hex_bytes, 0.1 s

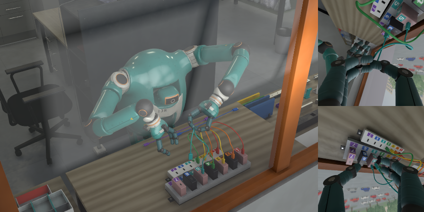R 12 1030 1223, 43 90 2, 44 -23 87, 46, tips 0 -32 145, 12 31 146, -12 31 147. L 109 973 1271, -66 55 -51, 72 27 -64, 0, tips 0 7 130, 12 -4 131, -12 -3 130. Base. Camera 1233, -2 55 83, 100 4 0

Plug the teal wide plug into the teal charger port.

800800800800800800A238008008008008008008008008008017FB8007F97F77EDFF7800800800800800800800800800800800800
